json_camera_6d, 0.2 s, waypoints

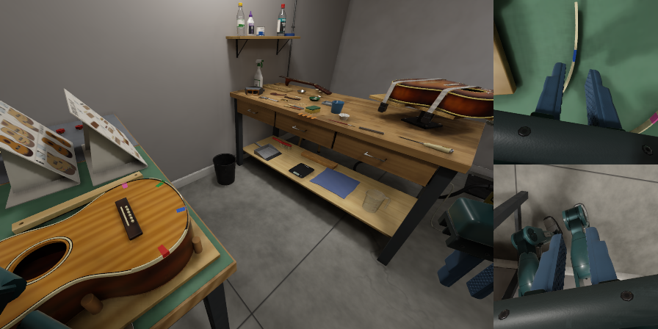R 302 163 266, 1 83 56, 88 26 -39, 22. L -639 250 368, 0 83 56, -92 22 -33, 22. Base. Camera 449, 0 -83 -56
{"right": {"position": [0.302, 0.163, 0.266], "rotation": [0.473, -0.500, 0.726, 0.881, 0.262, -0.394], "gripper": 0.022}, "left": {"position": [-0.639, 0.250, 0.368], "rotation": [0.392, 0.512, -0.764, -0.920, 0.218, -0.326], "gripper": 0.022}, "base": [0.000, 0.000, 0.000]}

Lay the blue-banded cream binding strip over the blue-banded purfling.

{"right": {"position": [0.302, 0.163, 0.266], "rotation": [0.473, -0.500, 0.726, 0.881, 0.262, -0.394], "gripper": 0.022}, "left": {"position": [-0.637, 0.256, 0.377], "rotation": [0.376, 0.515, -0.770, -0.927, 0.209, -0.313], "gripper": 0.022}, "base": [0.000, 0.000, 0.000]}
